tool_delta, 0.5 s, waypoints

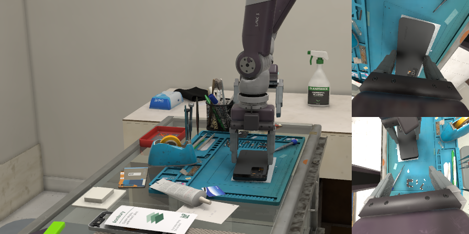R 195 385 1446, -12 80 -59, -98 0 20, 94. L 162 454 1287, -1 100 0, 98 1 -21, 72. Base. Camera 486, -1 26 96, 100 3 0

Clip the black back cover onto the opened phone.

R500500500 L502500501500500500494 B500500500
